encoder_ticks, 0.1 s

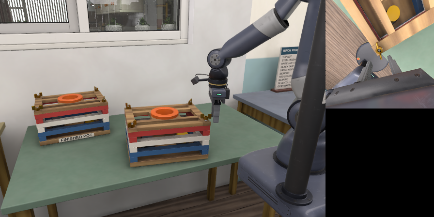R joints -34 13 113 0 54 148, 313 174 188, 0 0 -100, 91 -41 0, 46. Torso joints 499. Base. Camera -453 674 549, 88 -33 -34, -35 -94 0
1657,2197,3336,2049,2658,3737,46,499,0,0,2048

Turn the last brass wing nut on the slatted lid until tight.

1594,2166,3373,2048,2652,3717,46,499,0,0,2048
